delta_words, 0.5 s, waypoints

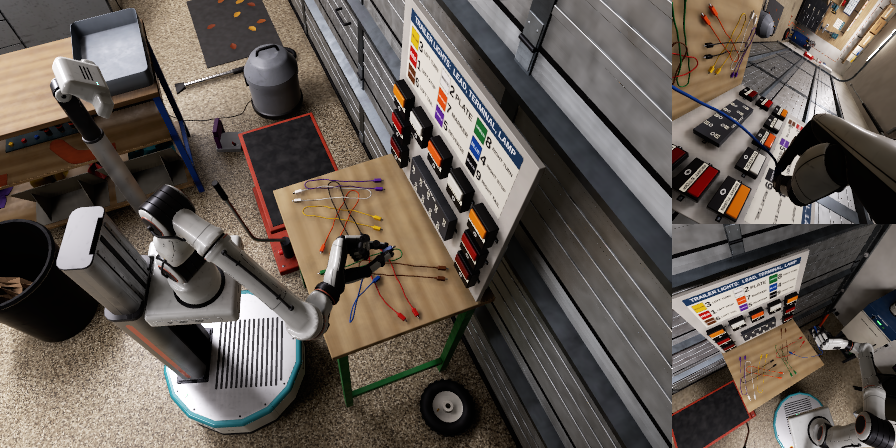R 64 1136 625, 93 11 34, -34 0 94, 0, tips 18 52 177, 24 79 178, 9 64 89, -15 61 80, -31 59 72. Base. Camera 1564, -5 85 53, 100 5 0

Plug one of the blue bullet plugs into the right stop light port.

R right 118 down 147 away 36 tipnear 7 tipleft 20t506522493i502481492m500500500r500500500l501500500 B500500500
